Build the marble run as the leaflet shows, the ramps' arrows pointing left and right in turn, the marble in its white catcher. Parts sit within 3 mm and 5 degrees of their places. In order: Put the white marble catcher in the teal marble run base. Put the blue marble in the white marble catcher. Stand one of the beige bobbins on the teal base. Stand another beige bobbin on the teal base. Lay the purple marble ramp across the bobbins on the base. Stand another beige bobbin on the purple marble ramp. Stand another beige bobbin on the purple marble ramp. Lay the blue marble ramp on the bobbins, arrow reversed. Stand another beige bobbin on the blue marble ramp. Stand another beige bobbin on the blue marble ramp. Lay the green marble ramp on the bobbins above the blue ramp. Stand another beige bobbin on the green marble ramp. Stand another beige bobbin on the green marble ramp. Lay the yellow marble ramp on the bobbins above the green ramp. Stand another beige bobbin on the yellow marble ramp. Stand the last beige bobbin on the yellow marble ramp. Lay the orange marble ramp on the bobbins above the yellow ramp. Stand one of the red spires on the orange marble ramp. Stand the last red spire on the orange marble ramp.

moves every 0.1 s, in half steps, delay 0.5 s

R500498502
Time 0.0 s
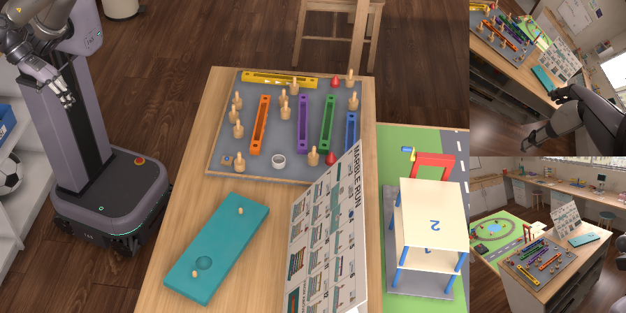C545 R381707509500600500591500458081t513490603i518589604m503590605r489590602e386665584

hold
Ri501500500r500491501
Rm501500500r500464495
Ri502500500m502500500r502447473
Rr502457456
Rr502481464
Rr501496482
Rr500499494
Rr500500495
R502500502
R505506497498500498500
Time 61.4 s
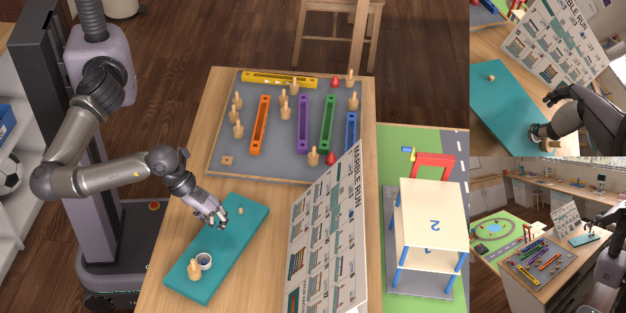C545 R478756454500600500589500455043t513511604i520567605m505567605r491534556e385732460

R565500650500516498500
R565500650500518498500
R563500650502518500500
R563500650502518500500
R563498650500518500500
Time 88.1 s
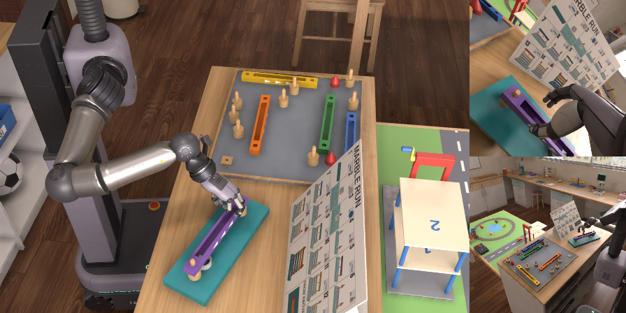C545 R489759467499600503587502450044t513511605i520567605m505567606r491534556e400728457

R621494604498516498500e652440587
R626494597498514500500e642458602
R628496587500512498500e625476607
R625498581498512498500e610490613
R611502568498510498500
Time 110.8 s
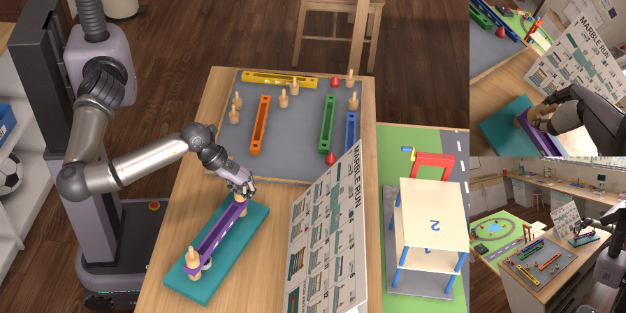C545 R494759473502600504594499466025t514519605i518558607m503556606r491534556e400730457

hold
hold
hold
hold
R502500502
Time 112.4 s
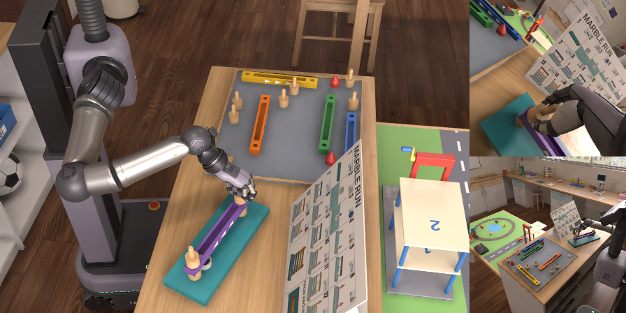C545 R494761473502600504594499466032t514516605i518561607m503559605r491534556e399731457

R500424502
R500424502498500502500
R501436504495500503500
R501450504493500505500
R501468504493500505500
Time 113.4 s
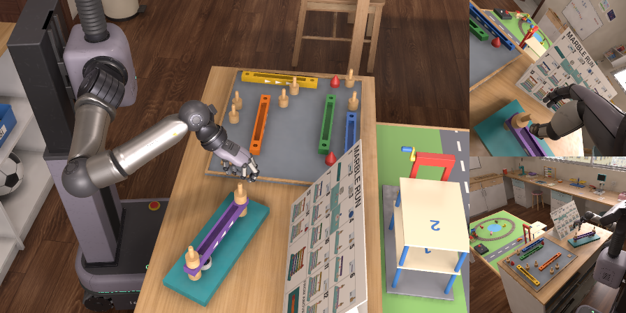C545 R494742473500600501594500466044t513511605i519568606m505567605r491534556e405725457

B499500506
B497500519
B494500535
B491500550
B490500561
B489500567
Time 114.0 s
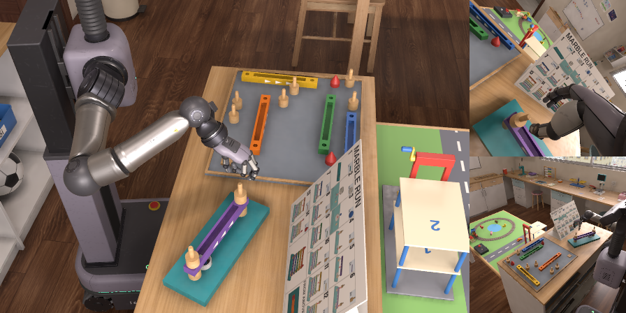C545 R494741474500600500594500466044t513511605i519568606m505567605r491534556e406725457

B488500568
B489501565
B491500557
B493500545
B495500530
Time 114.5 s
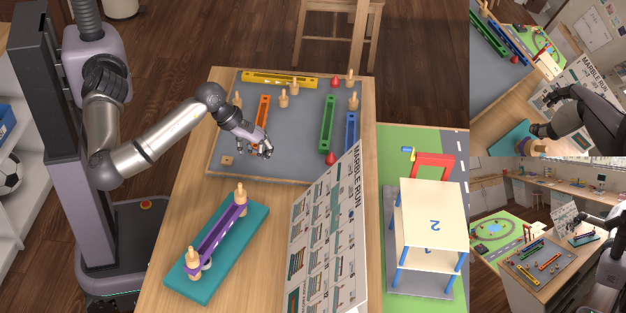C545 R505741496500600500599500485044t513511605i519568606m505567605r491534556e422725462

B497500514
B499500511
B499499521
B499499538
B498498552
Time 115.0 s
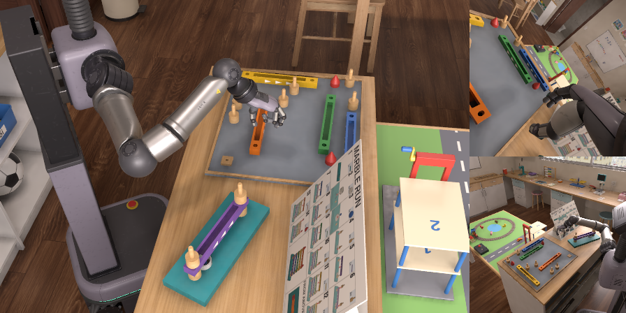C545 R512741520499600500600501504044t513511605i519568606m505567605r491534556e436725471

B498498562
B497497568
B497497568
B498497564
B498498555
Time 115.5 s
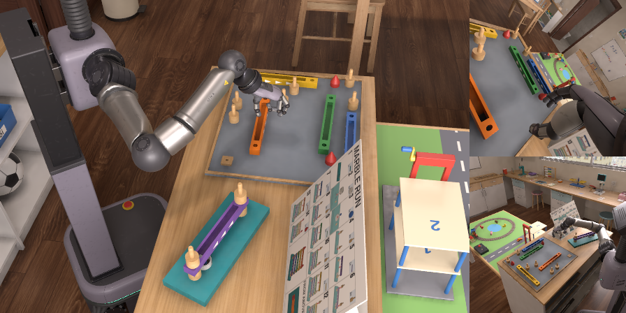C545 R515741534500600500599500514044t513511605i519568606m505567605r491534556e445725478

B499499543
B499499527
hold
hold
hold
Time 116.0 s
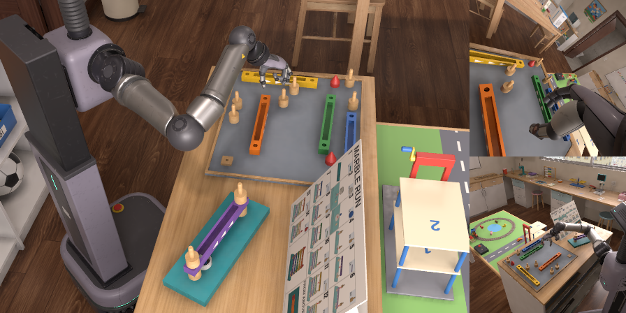C545 R518741566499600500593501537044t513511605i519568606m505567605r491534556e464724495

hold
hold
R515502492500504500500
R534506479500510500500
R565510462500520500500
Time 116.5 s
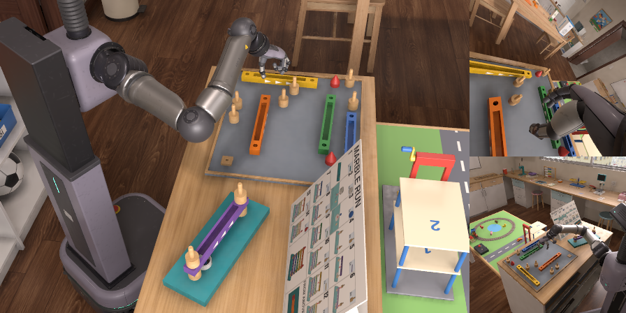C545 R518741572499600500591500542044t513511605i519568606m505567605r491534556e467725499

R589516447500528500500
R610518434500534498500
R623522426498538498500
R630522421498540498500
R630522420498542500500
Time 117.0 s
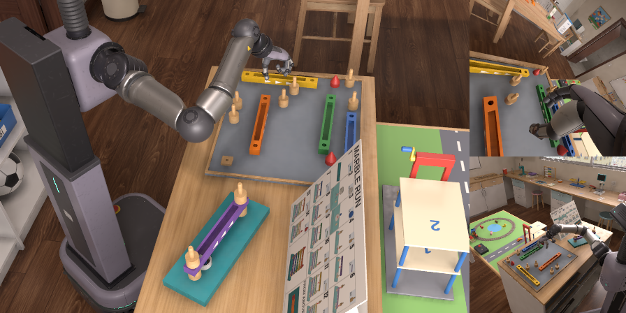C545 R523742569499600500593501537044t513511605i519568606m505567605r491534556e467725499

R630522421500540498500
R625522425498538498500
R610526432498534498500
R592528444498530498500
R565534462501522496500
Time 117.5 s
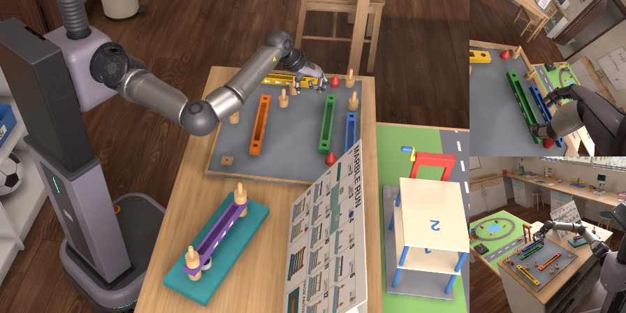C545 R549747554499600500599501510044t513511605i519568606m505567605r491534556e470720503

R540536476499514496500
R518532489
R507522497
hold
hold
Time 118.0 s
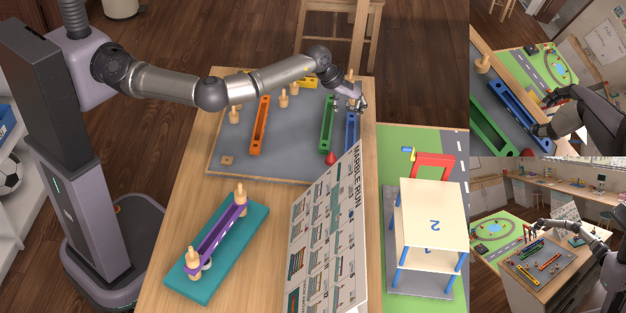C545 R572753540499600500599501486044t513511605i519568606m505567605r491534556e478712516

hold
hold
R498514500
R498532502
R498554502
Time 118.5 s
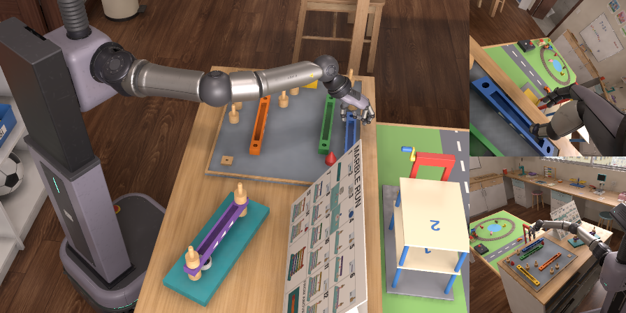C545 R575758538500600500599500483044t513511605i519568606m505567605r491534556e480712519

R498564502502500500500
R498570502
R496570499
R496560501
R498544502
R498524502
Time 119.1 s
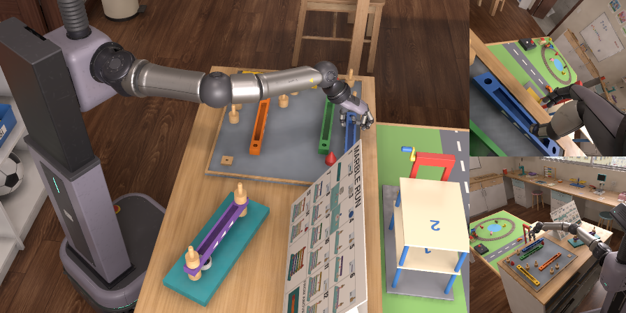C545 R575766538500600500599500483044t513511605i519568606m505567605r491534556e480714519

hold
hold
hold
R498498500
hold
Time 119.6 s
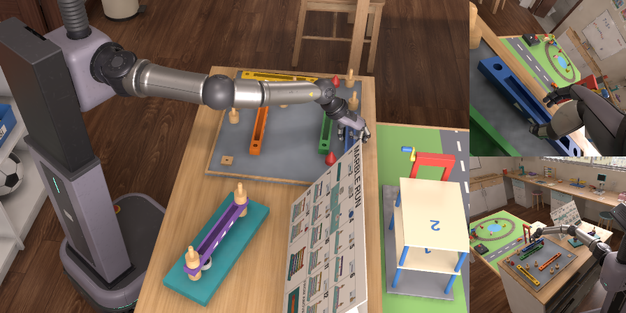C545 R575778539500600500599500483044t513511605i519568606m505567605r491534556e481717521

Rt501513500i498491500m498492501
hold
Ri499491500m498491500
Rt501508499i500493499m499493499
Rt501510499i500490499m500489498
Rt502514497i500490498m500489497
Rt501516496i500490498
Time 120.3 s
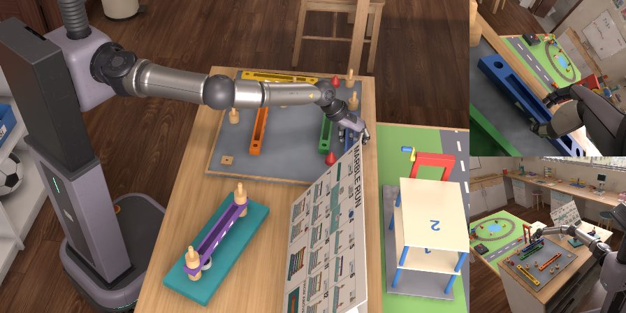C545 R575779538500600500599500483029t513519605i518561606m504561606r491534556e481717521

Rt501517496i499490498
Rt500519496
Rt500520495
hold
hold
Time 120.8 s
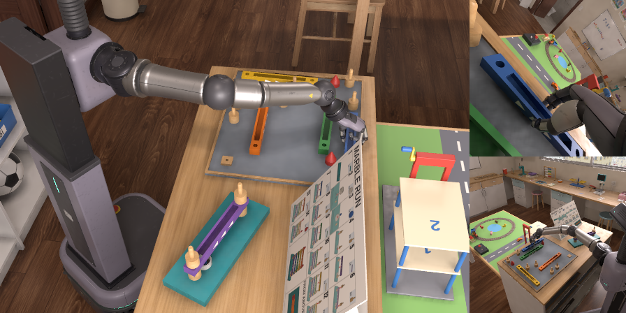C545 R575779538500600500599500483025t514519606i518557606m503557606r491534556e481717521

R498482502
R498462502
R498428502
R493404503500498500500
R482398509500482500500
R469410517498462500500
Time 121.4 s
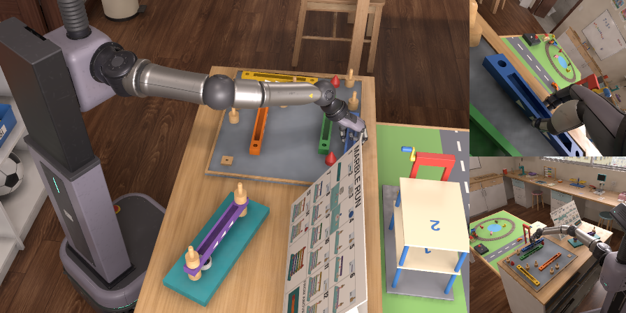C545 R575778538500600500599500483025t514520606i517557606m502557606r491534556e481717521

R453434525500440500500
R444454532500426500500
R437468537500418500500
R435474538500414500500
R433478538500414500500
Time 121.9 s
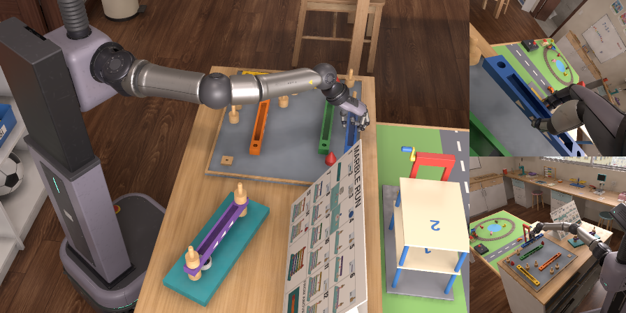C545 R573761540500600500600500492025t514520606i517557606m502557606r491534556e478713516

R433478538500412500500
R435478538500412500500
R435478540502412500500
R435478540502414500500
R435478540500414500500
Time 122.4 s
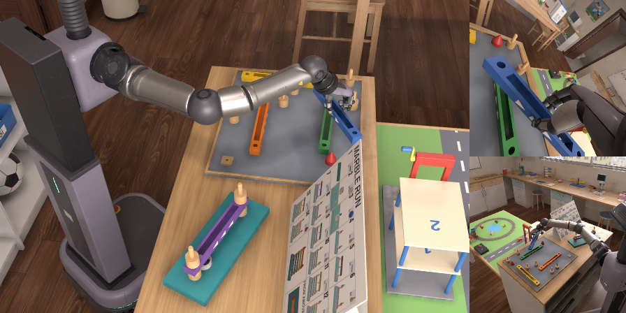C545 R560753547500600500587500549025t514520606i517557606m502557606r491534556e472718506

R435478538500414500500
R435478538500412502500
R435478538500412502500
R435478538500412502500e519480531
R435478538500414500500
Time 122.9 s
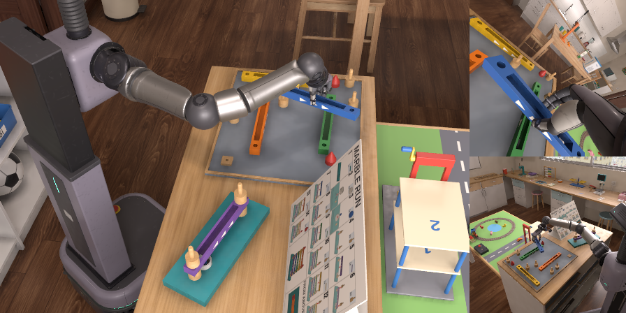C545 R546749555501600500540500592025t514520606i517557606m502557606r491534556e472718505

R435478538500414500500
R435478538500414500500
R435478538500414502500
R433478538500414502500
R435478538500414500500
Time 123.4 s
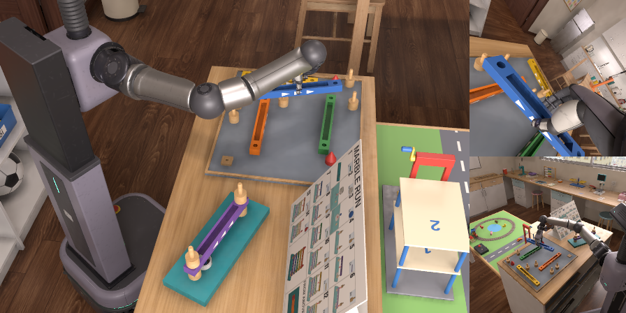C545 R533745563500600500475500597025t514520606i517557606m502557606r491534556e475714510

R435478538500414500500
R435478538500414500500
R435478538500414500500
R435478538500414500500e505458543
R440480535500420500500e495438542
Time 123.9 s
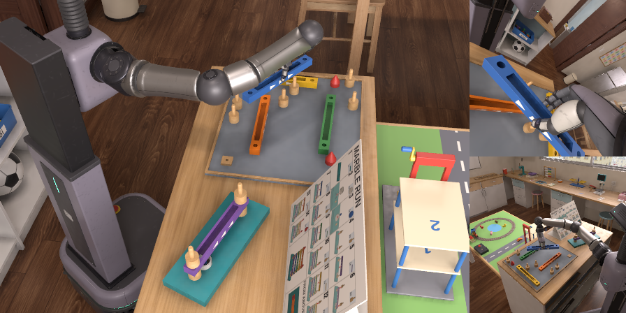C545 R519740571500600500422500562025t514520606i517557606m502557606r491534556e479709519

R445480530500430500500e490428539
R454486523500444500500e489440533
R465492519500456500500e490456527
R478504513500472502500e493474519
R487512508500484500500e496484512
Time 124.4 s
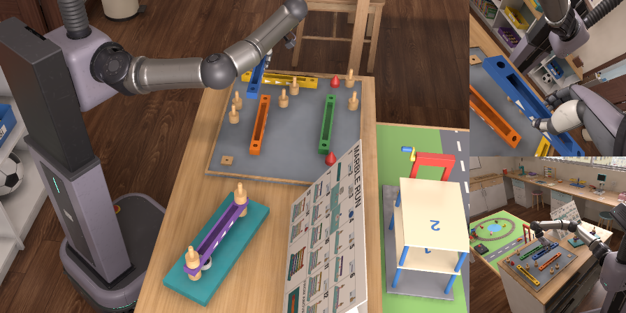C545 R505736579500600500400500502025t514520606i517557606m502557606r491534556e480701527

R493512503e499496504
hold
R498502500500500500500
hold
hold
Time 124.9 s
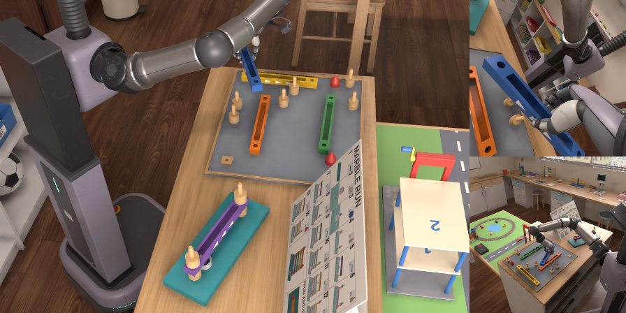C545 R498736583500600500404500471025t514520606i517557606m502557606r491534556e478692533

B500500499
B498498491
B494495477
B489492460
B485489446
R494496497 B482487437
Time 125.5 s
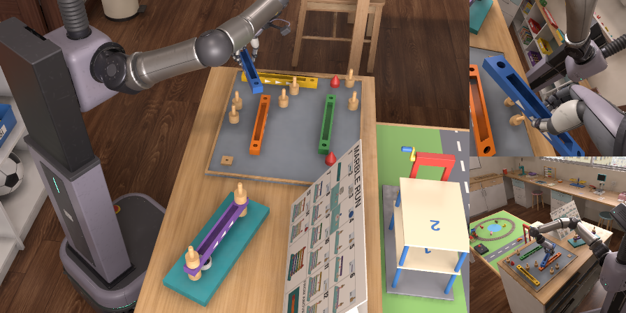C545 R498737583500600500405500470025t514520606i517557606m502557606r491534556e478692533

B481486432
B482487431
B483488436
B485489445
B488491457
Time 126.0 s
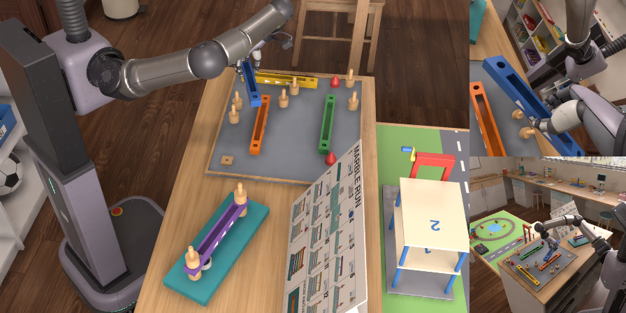C545 R499737560500600500401500483025t514520606i517557606m502557606r491534556e471692509

B493495473
B498498488
B501496489
B502491476
B502484459
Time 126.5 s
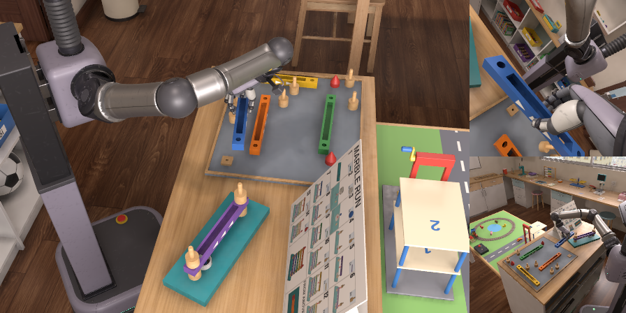C545 R493737520500600501400500506025t514520606i517557606m502557606r491534556e456692479

R497500491500500500500 B502478445
R497498495 B502475436
B502474432
B502474432
B502476437
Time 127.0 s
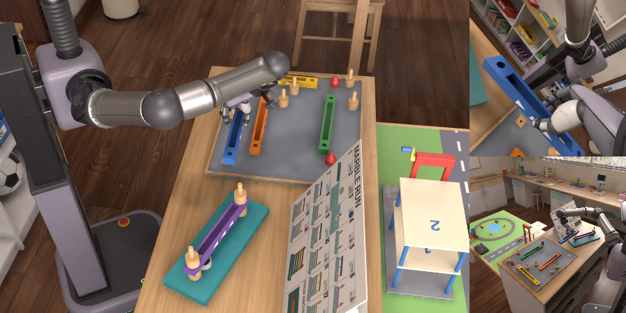C545 R492737508500600500401500514025t514520606i517557606m502557606r491534556e451692468

B502480446
B502485459
B501490475
B500496490
hold
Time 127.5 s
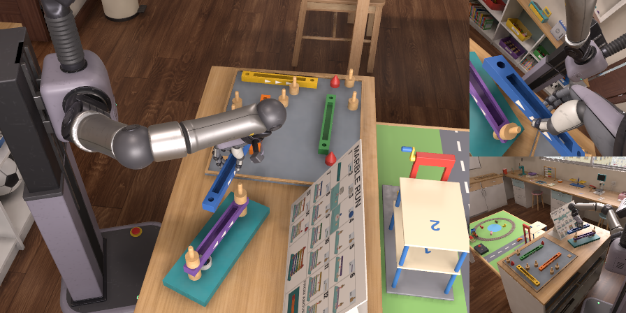C545 R486737467500600500407500538025t514520606i517557606m502557606r491534556e437692438

hold
hold
hold
hold
hold
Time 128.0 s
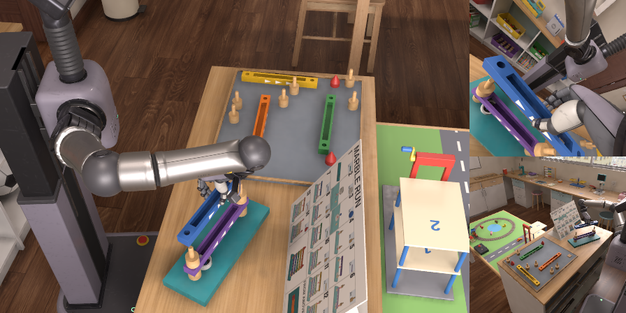C545 R479737450500600500412500547025t514520606i517557606m502557606r491534556e430692429

hold
R500510502496498501500e505494507
R500524502493496505500e508490511
R500536502493496505500e512492512
R500538502495498503500e509500506
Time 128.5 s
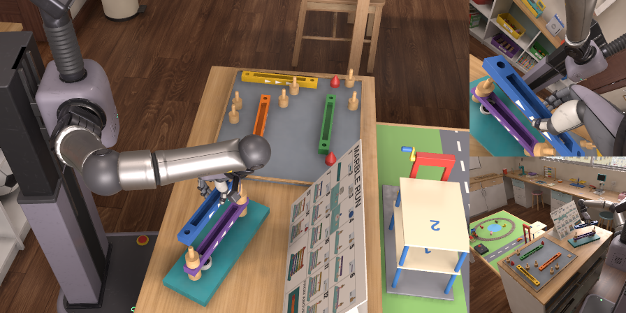C545 R479737450500600500412500547025t514520606i517557606m502557606r491534556e430692429

R500530502e506506501
R500520502
hold
R498502502
hold
hold
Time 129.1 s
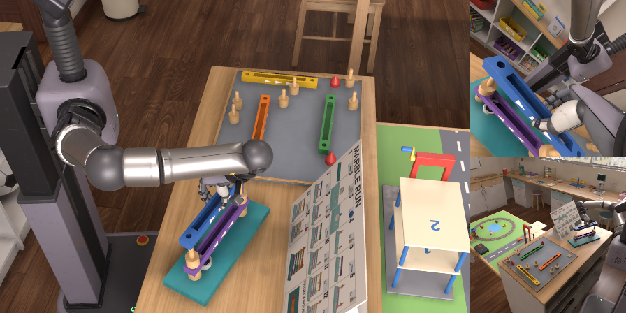C545 R480743450497600496411499546025t514520606i517557606m502557606r491534556e432691431

hold
hold
hold
hold
hold
R497498504
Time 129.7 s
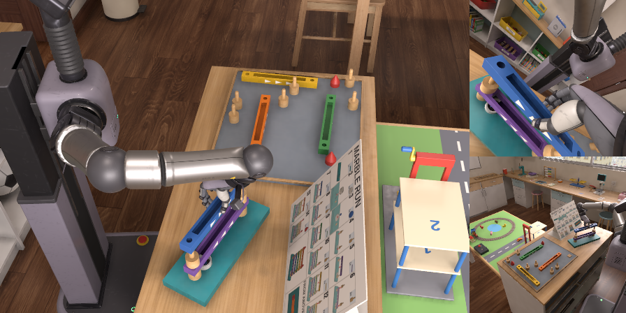C545 R480745450498600496411500546025t514520606i517557606m502557606r491534556e432692431

R499500504498498500500
R499504504
R499508504
R499510504
R498512502
R498512502
R498512502
R500512502
R500512502
R500512502
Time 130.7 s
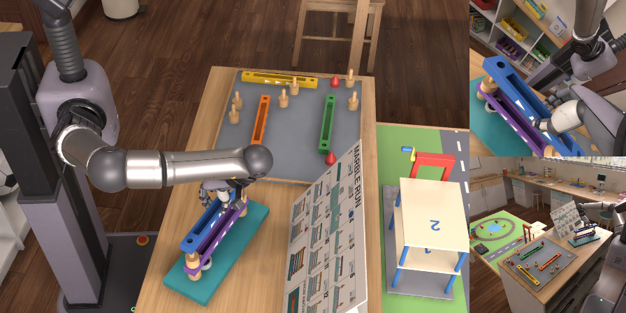C545 R480746450498600495411500545025t514520606i517557606m502557606r491534556e432692431

R498512502
R498512502
R498512502
R499512504
R499512504
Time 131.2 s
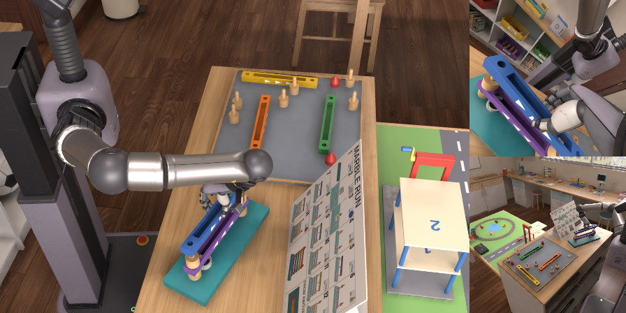C545 R480750450498600495411500545025t514520606i517557606m502557606r491534556e433693430

R500512502
R498512502
R498512502
hold
hold
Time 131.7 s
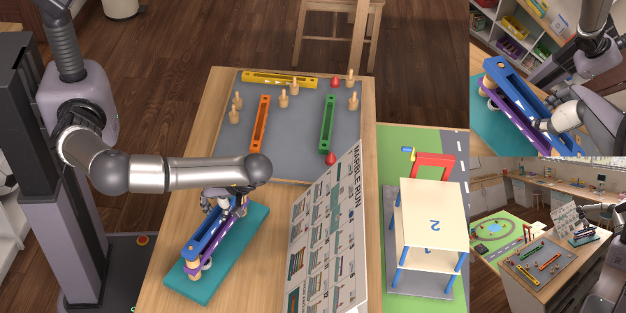C545 R480753450498600495411500545025t514520606i517557606m502557606r491534556e433694430

R500500502
hold
hold
Rt498503499i500493498m500494498
Rt499501500i500498500m500498500
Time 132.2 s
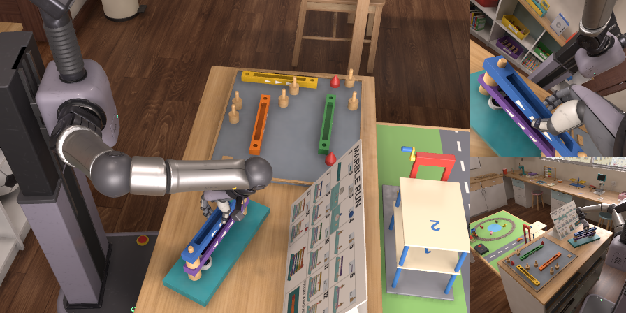C545 R479755450498600495411500545025t514520606i517557606m502557606r491534556e433694430

Rt500499500i500501500m500501500
Rt501500500i500503500m500503500
Rt500498500i499504500m500504500
R500498502t500497500i499505500m500505500
R500482502t499492499i501510499m501510499
R498466500500502500500t499494499i502507499m502507499
R497452491500512500500t499497499i503504499m502504499
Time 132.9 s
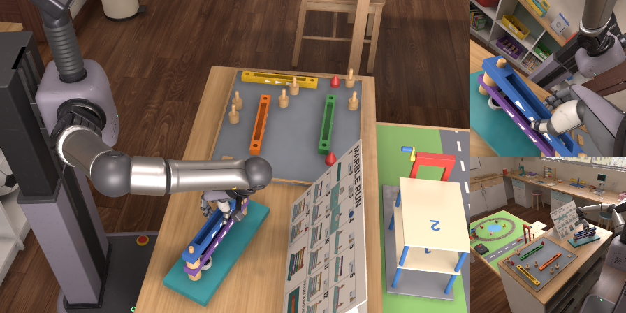C545 R479755450498600495411500545028t514517606i517558607m502557606r491534556e433695430

R497450479502524498500i502500500m502501500
R498458459504540499500
R501470445505552497500t500501500m501500500
R501482441505556497500
R500488447503552496500
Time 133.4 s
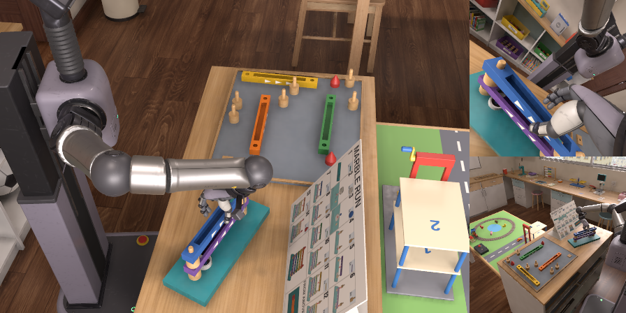C545 R480752450498600495411500545044t513511605i518568606m503567606r491534556e432693430

R498492461503540496500
R498494473500530498500
R498496486
hold
hold
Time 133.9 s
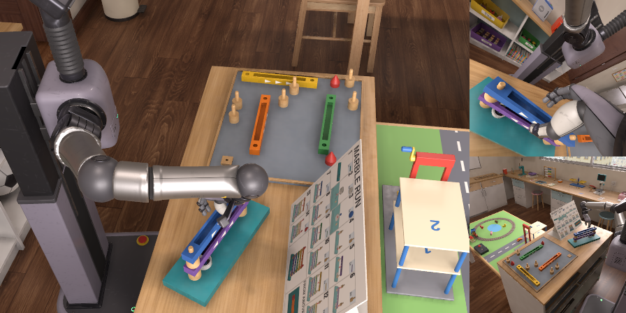C545 R480745440499600499430500572043t513511605i520567606m505567605r491534556e426695425

hold
B500501501
B500505508
B500513522
R501498506 B499522537
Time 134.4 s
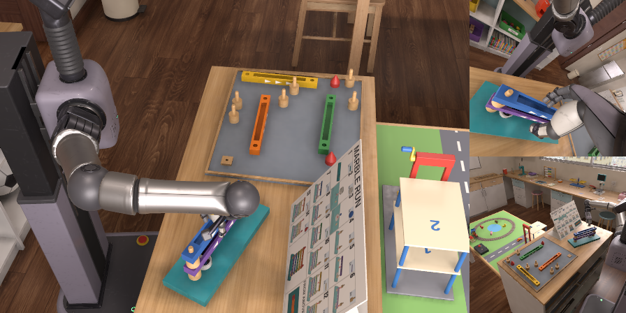C545 R480744435500600500443500582043t513512605i520567606m505567605r491534556e423696423

B498531551
B497537561
B497542568
B497543572
B497543572
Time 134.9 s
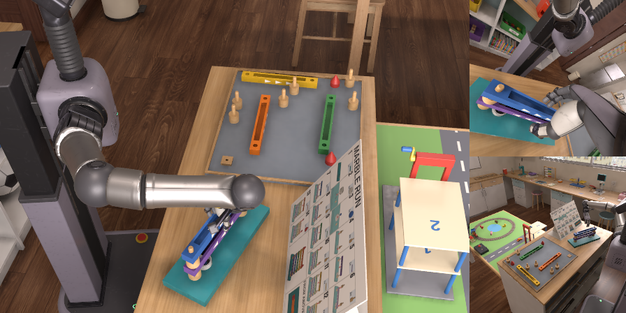C545 R485744446500600500439500579043t513512605i520567606m505567605r491534556e429696431

B497540567
B497536559
B498529549
B499521536
B499511520
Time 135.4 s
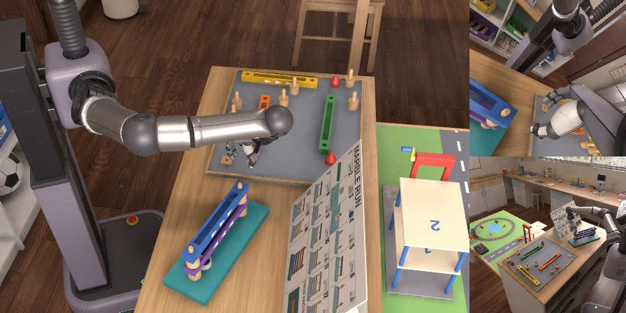C545 R497744498500600500421500561043t513512605i520567606m505567605r491534556e446696469

B501504509
B507502513
B515506527
B522510542
B529514555
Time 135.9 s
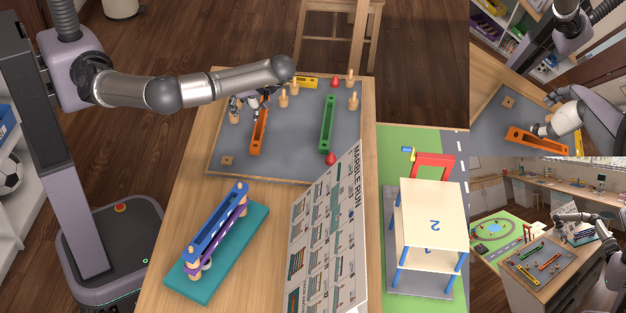C545 R498744531500600499412500547043t513512605i520567606m505567605r491534556e453696494

B533517565
B536518570
B536518572
B535518570
B532517565
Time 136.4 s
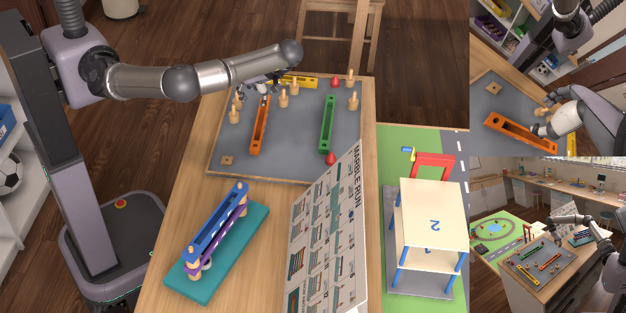C545 R506744554500600500407500537043t513512605i520567606m505567605r491534556e466696513

B528514555
B522510543
B515506529
B507503514
hold
